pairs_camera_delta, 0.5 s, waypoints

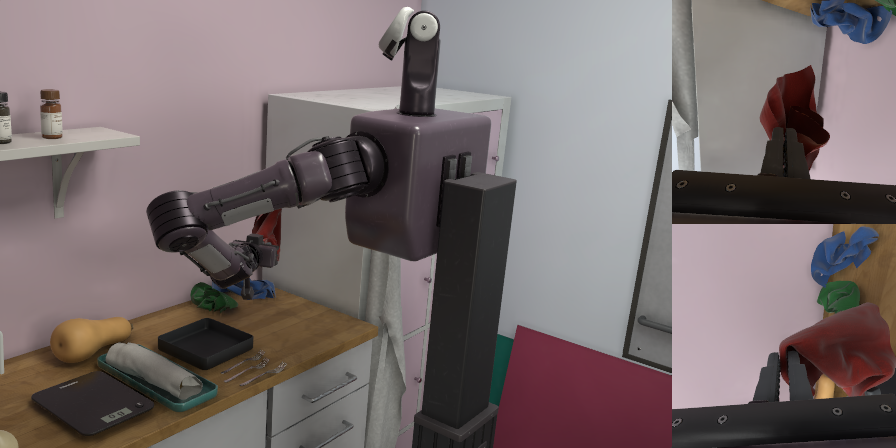R -159 -69 1894, -74 34 59, 40 91 -2, 9. L -178 57 1849, 20 -14 97, -97 -13 19, 2. Base. Camera 1708, 6 -96 -27

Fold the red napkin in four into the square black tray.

R: position x=+3 y=+26 z=+8 rotation rx=-2.7 ry=+0.1 rz=+2.5 grip=-2 | L: position x=-17 y=-23 z=-25 rotation rx=-11.1 ry=-6.4 rz=+10.6 grip=+1
